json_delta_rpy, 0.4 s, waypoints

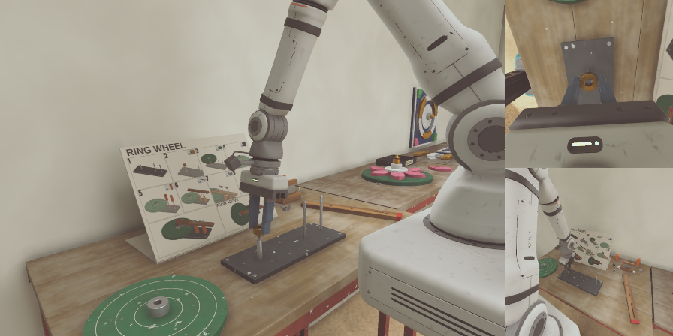R 415 201 92, -1 14 -99, 100 9 0, 31. Base. Camera -136 612 370, 80 -57 -20, -59 -81 -3

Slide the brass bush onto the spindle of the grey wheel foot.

{"arm": {"position": {"x": 0.3, "y": 0.2, "z": -27.6}, "grip": 0.00}}
